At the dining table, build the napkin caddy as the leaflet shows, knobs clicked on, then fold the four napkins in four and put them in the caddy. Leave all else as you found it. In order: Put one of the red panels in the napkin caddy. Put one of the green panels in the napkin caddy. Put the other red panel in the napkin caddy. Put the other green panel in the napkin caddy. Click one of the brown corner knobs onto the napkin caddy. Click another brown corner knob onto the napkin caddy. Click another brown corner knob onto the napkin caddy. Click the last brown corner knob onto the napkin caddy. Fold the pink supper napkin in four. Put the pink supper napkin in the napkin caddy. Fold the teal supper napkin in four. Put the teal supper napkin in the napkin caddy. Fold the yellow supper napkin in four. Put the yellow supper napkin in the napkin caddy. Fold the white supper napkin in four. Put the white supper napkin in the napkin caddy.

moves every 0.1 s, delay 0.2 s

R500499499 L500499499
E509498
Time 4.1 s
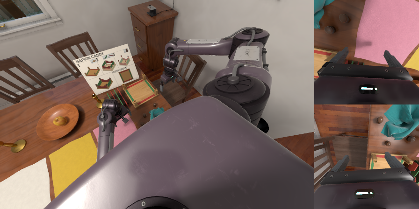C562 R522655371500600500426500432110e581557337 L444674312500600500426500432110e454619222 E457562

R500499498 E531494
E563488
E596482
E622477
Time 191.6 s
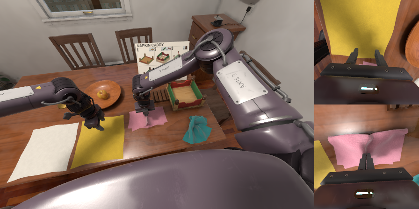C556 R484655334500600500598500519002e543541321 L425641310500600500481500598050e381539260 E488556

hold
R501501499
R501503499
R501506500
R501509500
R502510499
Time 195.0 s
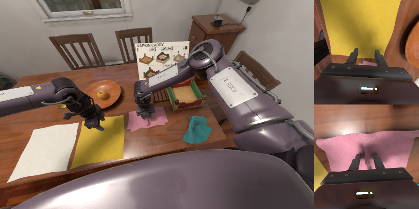C556 R484665334500600500598500520040e541548321 L425641310500600500481500598050e381539260 E488556

R501501499500500500500
hold
R501500499500500500520
R501501499
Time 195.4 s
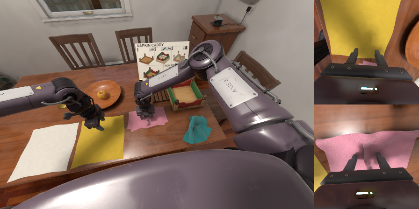C556 R484666334500600500598500520060e541548321 L425641310500600500481500598050e381539260 E488556

hold
hold
hold
hold
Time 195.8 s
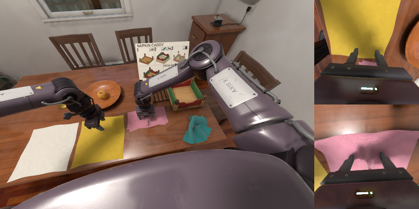C556 R484666334500600500598500520080e541548321 L425641310500600500481500598050e381539260 E488556

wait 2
R501500499500500500515
hold
R501501500
hold
R501501499
hold
R501501499500500500516
hold
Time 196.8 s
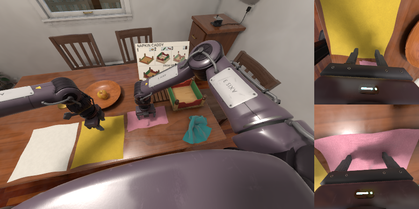C556 R484666334500600500598500520094e541548321 L425641310500600500481500598050e381539260 E488556

hold
hold
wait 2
R501498499
R501497499
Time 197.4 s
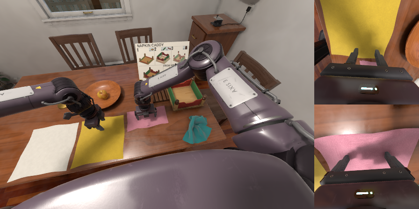C556 R484666334500600500598500520110e541548321 L425641310500600500481500598050e381539260 E488556

R501493499
R501488500500501500500
R500488506
R499491512
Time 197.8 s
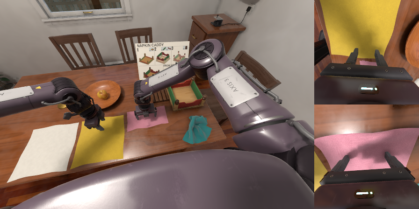C556 R484663334500600500598500519110e542546321 L425641310500600500481500598050e381539260 E488556

R498496517e497505500
R497499519e496511500
R498502518e494512500
R499503515e493510499
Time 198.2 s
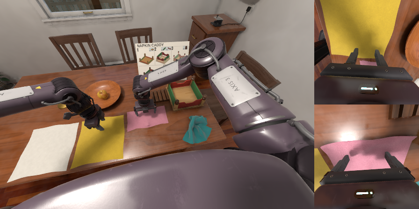C556 R483661341500600500598500519110e541547321 L425641310500600500481500598050e381539260 E488556

R500505508e493507498
R500507502
R501507499
R501503500
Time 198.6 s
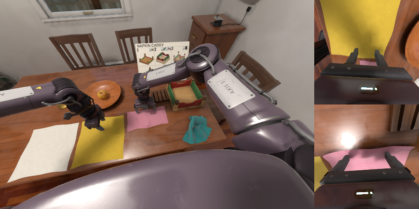C556 R482664346500600500598500519110e539550321 L425642310500600500481500598050e381539260 E488556

R501501500
hold
hold
hold
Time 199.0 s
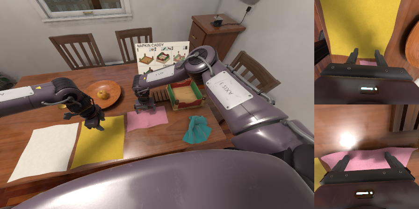C556 R482665346500600500598500519110e538551321 L425642310500600500481500598050e381539260 E488556

hold
R502500499
R502501499
R501501499
R501501500
R501501499
hold
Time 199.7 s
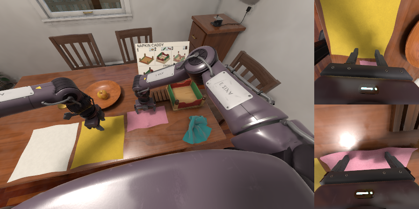C556 R482665346500600500598500519110e538552321 L425642310500600500481500598050e381539260 E488556

R501500499
R501501499
R501502499
R501502499500500500490
hold
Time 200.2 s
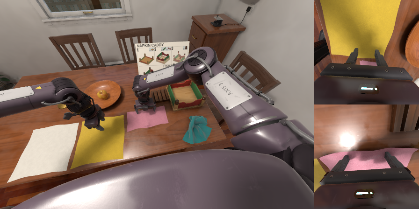C556 R482666346500600500598500519110e538552321 L425641310500600500481500598050e381539260 E488556

hold
R501503499
R502502499500500500497
hold
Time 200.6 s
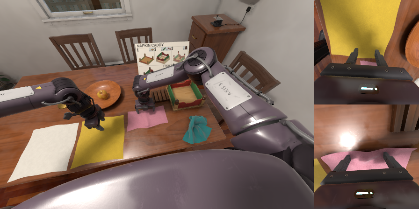C556 R482666346500600500598500519100e538552321 L425642310500600500481500598050e381539260 E488556

R502502498500500500490
hold
hold
hold
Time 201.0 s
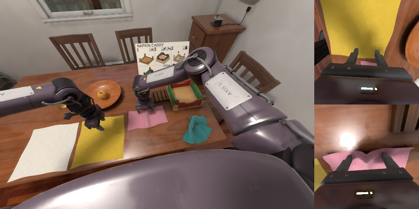C556 R482666346500600500598500519088e538552321 L425642310500600500481500598050e381539260 E488556

R502502499500500500490
hold
R501503498500500500497
hold
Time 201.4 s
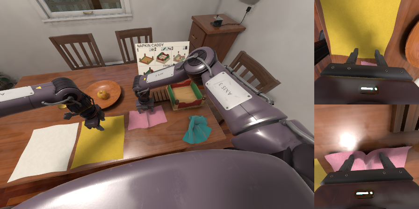C556 R482666346500600500598500519078e538552321 L425642310500600500481500598050e381539260 E488556

R502502498500500500490
hold
hold
R502503499
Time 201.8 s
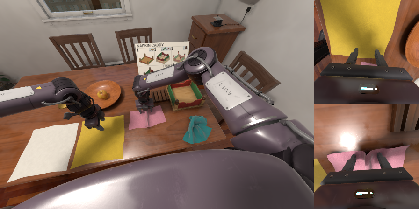C556 R482666346500600500598500519066e538552321 L425642310500600500481500598050e381539260 E488556

R502502499500500500490
hold
R501502499499500500497
hold
R502502498500500500490
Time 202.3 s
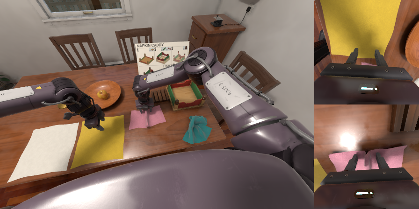C556 R482666346500600500598500519053e538552321 L425642310500600500481500598050e381539260 E488556

hold
hold
hold
R501503498500500500490
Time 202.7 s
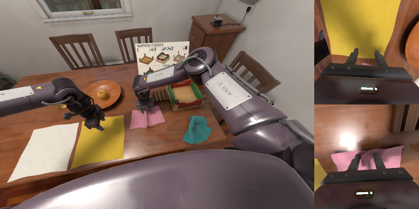C556 R482666346500600500598500519043e538552321 L425642310500600500481500598050e381539260 E488556

hold
R502502498500500500497
hold
R502502499500500500490
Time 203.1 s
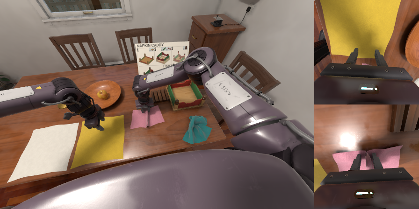C556 R482666346500600500598500519031e538552321 L425642310500600500481500598050e381539260 E488556

hold
hold
R502503498
R502503498500500500490
hold
